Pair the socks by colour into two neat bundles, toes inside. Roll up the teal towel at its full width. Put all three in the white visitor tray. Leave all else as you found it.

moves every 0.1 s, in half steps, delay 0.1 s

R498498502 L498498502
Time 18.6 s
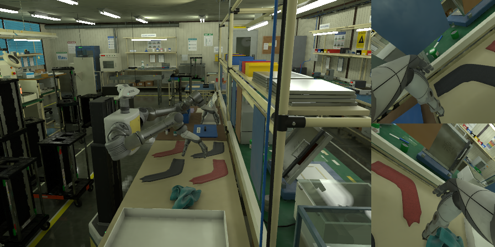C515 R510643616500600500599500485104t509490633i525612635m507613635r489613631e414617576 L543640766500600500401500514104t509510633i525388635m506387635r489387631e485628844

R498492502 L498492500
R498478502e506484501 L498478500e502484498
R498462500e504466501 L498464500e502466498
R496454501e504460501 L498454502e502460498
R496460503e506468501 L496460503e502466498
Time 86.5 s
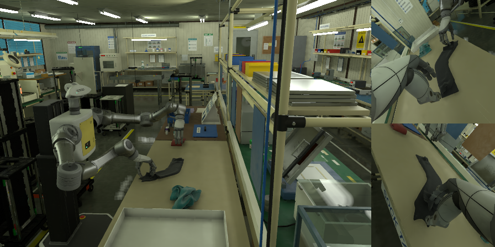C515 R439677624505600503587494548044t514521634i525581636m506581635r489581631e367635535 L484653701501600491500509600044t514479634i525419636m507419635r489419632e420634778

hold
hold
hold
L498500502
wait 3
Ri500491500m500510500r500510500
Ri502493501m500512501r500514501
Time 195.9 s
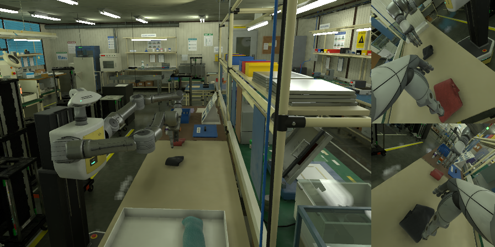C515 R476650683500600500508500600104t509490633i524612635m507612635r489613632e447609576 L478650777500600500502500600104t509510633i525388635m506387635r489387631e407597763

hold
hold
R497536494 L495536497
R497574494 L496576499
R497594494500498500500 L498594498
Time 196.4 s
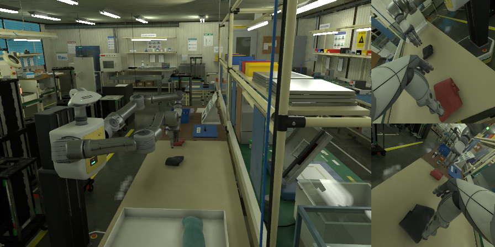C515 R476653683500600500508500600104t509490633i524612635m507612635r489613632e447610575 L478652777500600500502500600104t509510633i525388635m506387635r489387631e407597763

R497588494 L498588498
R495578493 L495576497
R495566495e496540501 L495564497
R497558496e497528507 L496556499
R498548498e495528507 L496550499
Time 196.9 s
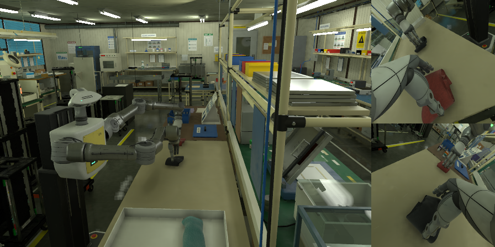C515 R476675682500600500507500600104t509490633i524612635m507612635r489613632e447624574 L478675777500600500502500600104t509510633i525388635m506387635r489387631e408604764

R498530498e497518508 L498528498
Re497510505 L498508498
hold
hold
Ri501500500
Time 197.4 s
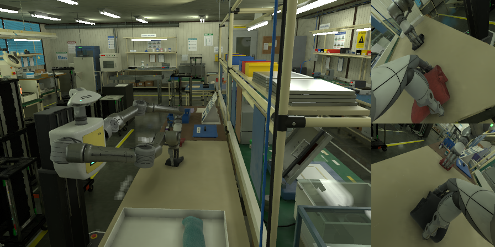C515 R476681682500600501507499600104t509490633i524612635m507613635r489614632e447628574 L478681777500600499502501600104t509510633i525388635m507387635r489387631e410607764

Lm500501501
Lr499500501
Li499500500
hold
Rt501505501i500496501m500496501r500496500 Lt501493501i500503501m500504501r500504500
Rt501509501i500492501m500492501r500493500 Lt502490501i500507500m500508500r500508500
Rt502511500i500489500m500489500r500490500 Lt502488501i500510501m500511500r500511500
Rt502511500i500489500m500488500r500489500 Lt502489500i500511500m500513500r500511500
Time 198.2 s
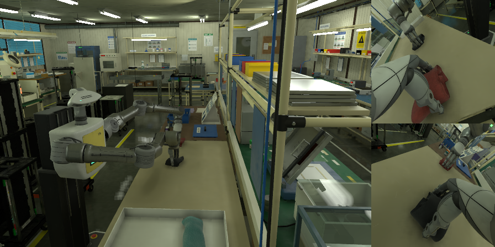C515 R476681682500600501507499600096t510496634i525607636m507609635r489609631e447628574 L478681777500600499502501600095t510503634i525392636m507391635r489391631e410608764

Rt502510500i500490500m500488500r500489500 Lt502489500i500511500m500512501r500512500
Rt502510500i500490500m500488500r500489500 Lt502489500i500512500m500513501r500512500
Rt502511500i500489500m500487501r500488500 Lt502489500i500512500m500513501r500512500
Rt502511500i500489500m500488501r500488500 Lt502488500i500512500m500512500r500511500
Rt502511501i500489500m500488501r500488500 Lt502489500i500511500m500512500r500511500
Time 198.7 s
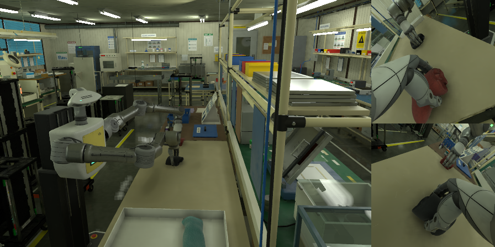C515 R476681682500600501507499600067t512510634i525592636m507594635r489594631e447628574 L478681777500600499502501600065t512488634i524407635m507406635r489407631e410608764

Rt502510500i500490500m500488500r500489500 Li500511500m500512500r500510500
Rt500510499i499494499m500497500r500495500 Lt500491499i500506499m500503500r500505500
Rt502523495i499486498m500494499r500495500 Lt502477495i499513498m500506499r500504500
Rt503533490i498481495m500491497r500495500 Lt503468490i499518496m500509498r500504500
Rt502526492i499484496m500490498r500494500 Lt502474492i499516497r500505500
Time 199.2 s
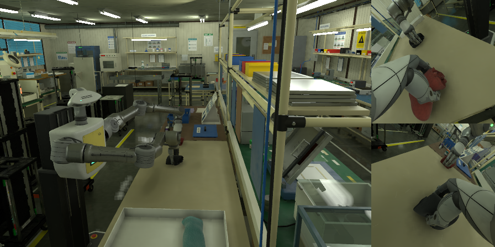C515 R476681682500600501507499600038t515526633i524578635m507582635r489581632e447628574 L478681777500600500502500600036t515472633i524421635m507418634r489419631e410607764

R498500498t500511497i499491498m500493499r500492500 Lt500489497i500510498m500507500r499507500
Rt499502500i500495500m500496501r500493500 Lt498500502i500505500m500504501r499507500
Rt498499501i500497500m500498501r500493500 Lt498503502i500503500m500503501r500506500
Rt499498501i500498500m500498501r500494499 Lt498503502i500502500r500506500
Rt499498501r500495499 Lt499502501r500505500
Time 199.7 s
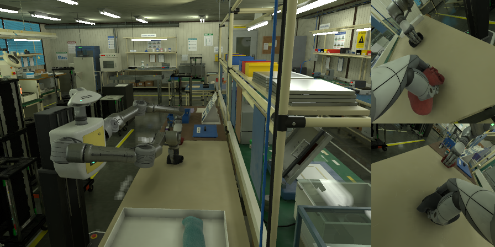C515 R476682682500600500507500600019t517537632i524570634m507573634r489573632e447628574 L478682777500600500502500600017t517461632i524430634m507427634r488427631e410607764

Rt499498501i500499500 Lt499502501i500501500m500501501
Rt499498501i500500501r500497500 Lt499502500i500500501
Rt499498501m500500501r500497500 Lt499502500
Rr500497500 Lr500502500
R498498498r500497499
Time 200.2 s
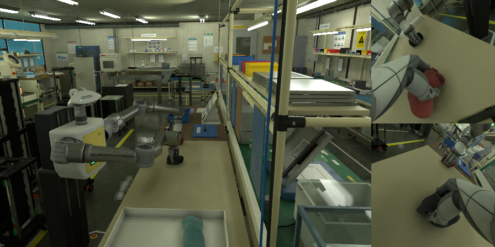C515 R476682682500600500507500600024t515531634i524571635m507572635r489570632e447628574 L478681777500600500502500600022t516467633i525429635m507428634r488431632e410607764

Rr500497499 L498498498t500500501i500499500
Rm500499500 Lr500502499
Rr500497500
Li500501500r500502499
Lr500502500
hold
hold
R498498498
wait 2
R498498498t500501500 L498496498
hold
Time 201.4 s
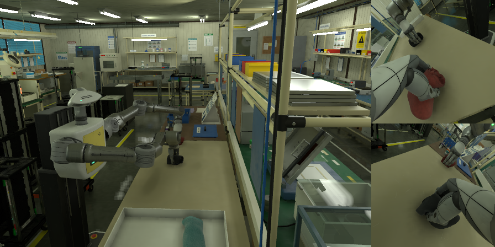C515 R476681682500600500507500600025t515529634i524570635m507571635r488567632e447627574 L478681777500600500502500600024t515469635i525429636m507428635r488432632e410607764

R498482498 L496482499
R498456498 L496456499
R498428498 L498426498
R495408497 L498404498m500501500
R495398497e503438506 L495396497
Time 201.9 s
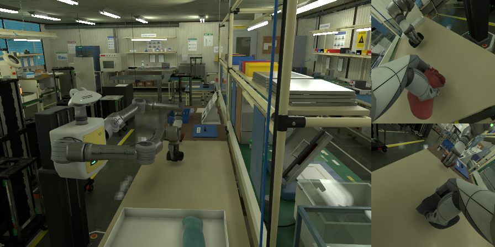C515 R476671682500600500507500600026t515529634i524570635m507571635r489566632e447623574 L479671778500600500502500600025t515469635i525429636m507428635r488433632e408604764

R498396498 L496396499
R498418500 L498418498r500502500
R498456498 L498458498
hold
hold
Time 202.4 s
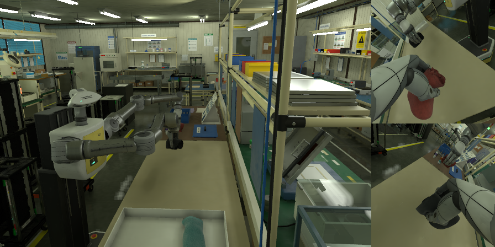C515 R476653682500600500507500600026t515529634i524570635m507571635r489566632e447610574 L478653778500600500502500600024t515469635i525429636m507429635r488434632e406598763

hold
hold
hold
R497498496 L497498494
R497498496 L497498492
hold
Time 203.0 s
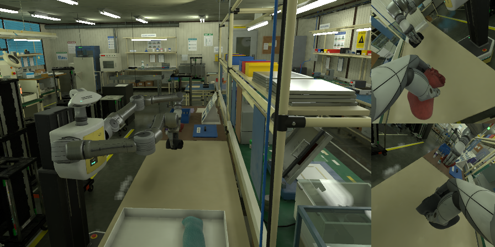C515 R476653682500600500507500600026t515529634i524570635m507571635r489566632e447611574 L478653777500600500502500600024t515469635i525429636m507429635r488434632e406597763

hold
hold
R492498457 L494498444
R487498413 L488498391
R486496387502502500500 L484494361500498500500
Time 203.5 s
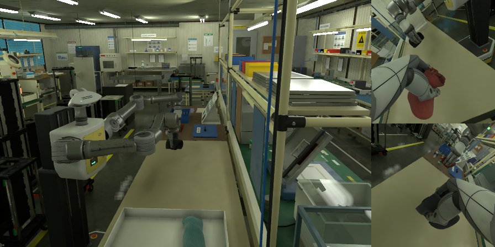C515 R476653679500600500507500600026t515529634i524570635m507571635r489566632e448611571 L478653774500600500502500600024t515469635i525429636m507429635r488434632e404596764

R485498385e499506395 L484492359
R487500393 L487498365
R487500395 L487500367
R487500393498502500500 L487498365
R486500391 L486496361
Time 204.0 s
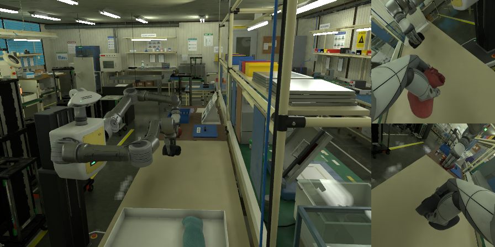C515 R473653651501600501508499600026t515529634i524570635m507571635r489566632e447613542 L475653739499600501501499600024t515469635i525429636m507429635r488434632e395584762

R486498389 L486496361
R486498391 L486498363
R489500393e461502409 L487498365498498498500
R489500393498502502500e457500413 L489498364
R486498391e449500412 L488498362
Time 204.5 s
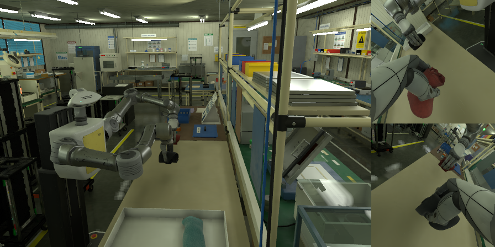C515 R470653624501600501509499600026t515529634i524570635m507571635r489566632e439615517 L472653704500600501501499600024t515469635i525429636m507429635r488434632e398586763

R486500391e446502417 L486498361e568564496
R486500391e442502421 L486496363e581566486
R486498391e439500424 L488496362e595566474
R486498391500502502500e437498430 L488498362
R487498393 L486498363
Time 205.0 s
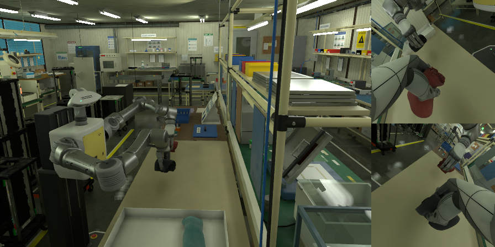C515 R466653596501600500510500599026t515529634i524570635m507571635r489566632e424615495 L469654669500600501501499600024t515469635i525429636m507429635r488434632e416601760

R487500393 L486496363498498498500
R486500391 L486496363
R487500393498502500500 L486498363
R489498393 L488498362
R489498393e434488461 L488498362
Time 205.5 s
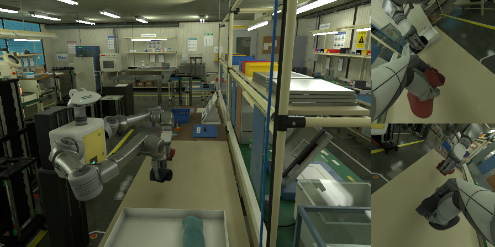C515 R463654569501600501511499599026t515529634i524570635m507571635r489566632e405615479 L466654635500600501500499600024t515469635i525429636m507429635r488434632e444616743

R487498393e434488465 L487498365
R487498395e437486471 L487498365
R487500393 L486498363498498498500
R487500395498502500500 L487498365
R487498397 L489496364
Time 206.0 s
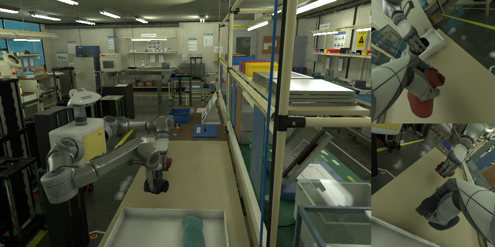C515 R460654541501600500512499599026t515529634i524570635m507571635r489566632e387611470 L463654600499600501499499600024t515469635i525429636m507429635r488434632e465623710

R487498397500502502500 L489498366
R487498397 L487500367
R489498396498502500500 L487500367e509494369
R487498397 L487498367498498498500
R487498397 L489496366
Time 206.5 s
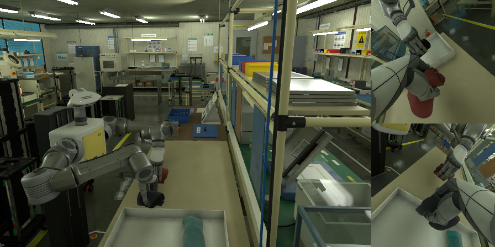C515 R457654513500600501513499599026t515529634i524570635m507571635r489566632e373609466 L460654565499600501499499600024t515469635i525429636m507429635r488434632e472623675

R487500397 L489500366
R489500398498502500500 L489498366
R487498399 L487498367
R487498399 L487498368
R488500401 L487500370
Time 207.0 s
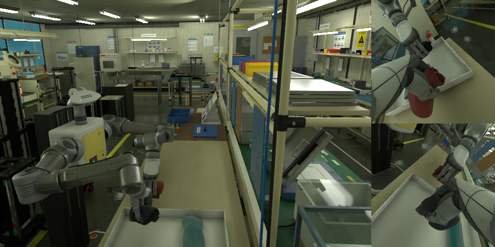C515 R454654483501600501514499599026t515529634i524570635m507571635r489566632e367608465 L456654526499600501499499600024t515469635i525429636m507429635r488434632e464619635

R490512415 L490512386
R492528432e519514503 L491526408e445490415
R496552458e516520502 L494550444e468490448
R499568482498502500500e512528500 L499568476e485492478
R500574498 L501574494498498498500e492494489
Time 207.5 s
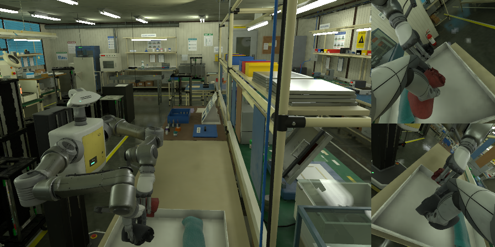C515 R452661465501600501514499599026t515529634i524570635m507571635r489566632e369611465 L454661504499600501499499600024t515469635i525429636m507429635r488434632e454616617

R498572502 L500572500e497494490
R496566503 L498566502e492498489
R498554502 L498554502e492500489
R499532504 L499532504e493508491
R499510504 L501510504e495508497
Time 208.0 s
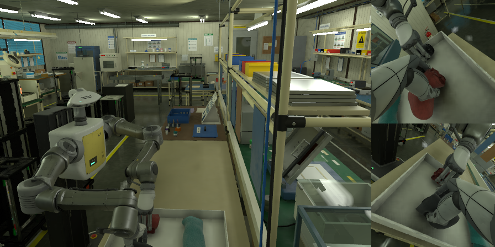C515 R452679464500600500515499599026t515529634i524570635m507571635r489566632e370618465 L454679502500600501498499600024t515469635i525429636m507429635r488434632e453615615

Le499502496
hold
hold
hold
hold
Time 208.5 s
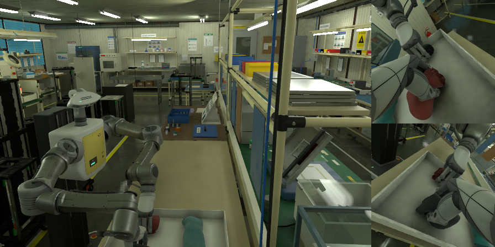C515 R452680464501600500515500599026t515529634i524570635m507571635r489566632e370618465 L454680502500600500498500600024t515469635i525429636m507429635r488434632e453615615

Li500501500
R498496502t499496500i501504501m500505501r500505501 L498496502t499504500i500496500m500495501r500494500e495492493
Rt497484500i501517501m500517501r500517501 Lt497517501i501483501m500483502r500480501e495482493
R498492502t496475499i501527500m500525500r500530500 L498492502t496526500i500473500m500475501r500473501e492484489
R498484502t496477499i500525499m500519500 L497484505t496525499i500476500m500481500r500472499e495484493
R498468500m500514499 L497468505t498515498m500486498
R496448501r500509499 L495448505i500495499m500493499
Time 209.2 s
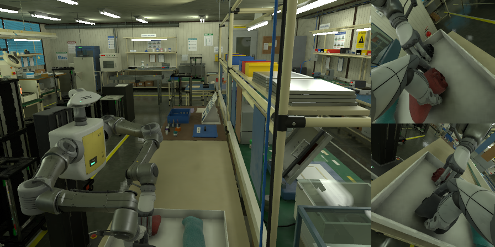C515 R452678464500600500515500599076t511504634i525598636m507595636r488595632e370617465 L454678503500600501498499600076t511495635i525402636m507405636r488404632e453609615

R494434499t500499500r500505499 L493434507
R489424495 L490424512r500499500
R482420490 L486420516e502454514
R475416483 L479418525e505448520
R470412476 L474412532e506444525
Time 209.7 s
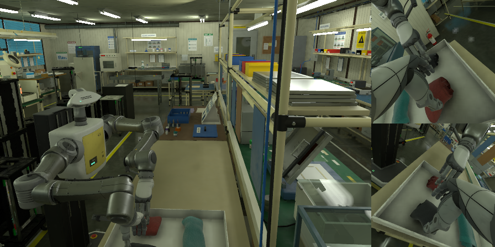C515 R450663463501600500515500599083t511502634i525601635m507600635r488601631e368611465 L453663504500600500498500600083t511499634i525400635m507399635r488399631e454601618

R466410473 L469408537e504442530
R462408471 L465408537e500440530
R461408469 L465408539e498440531
R463416471 L467414537e496448527
R475446483 L477444525
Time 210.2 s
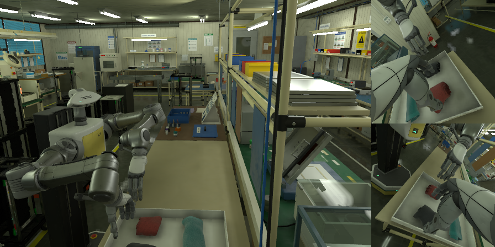C515 R441640455501600500515499599083t511502634i525601635m507600635r488601631e364602465 L445640513500600500498500600083t511499634i525400635m507399635r488399632e455584627

R491478495
hold
R500500502
hold
hold
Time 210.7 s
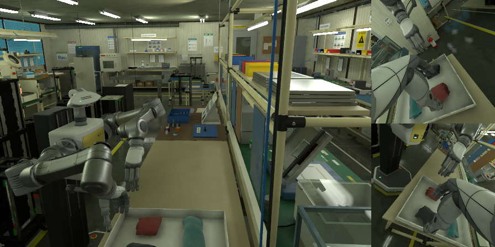C515 R439633452501600501515499599083t511502634i525601635m507600635r488601631e364600466 L443633515500600500498500600083t511499634i525400635m507399635r488399632e454580629

R497496507 L499496506
R499496508 L499498508
L499498508
hold
hold
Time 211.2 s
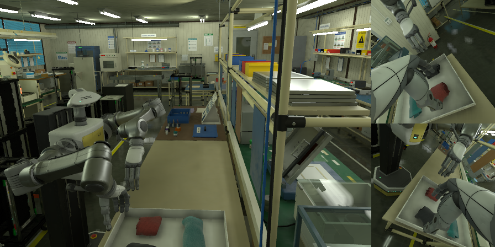C515 R438633453501600500515500599083t511502634i525601635m507600635r488601631e363600466 L443633516500600500498500600083t511499634i525400635m507399635r488399632e455579630

hold
hold
hold
hold
hold
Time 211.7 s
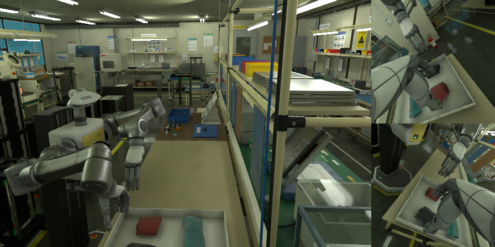C515 R438633453501600500515500599083t511502634i525601635m507600635r488601631e363600466 L443633516500600500498500600083t511499634i525400635m507399635r488399632e455579630

hold
hold
hold
hold
hold
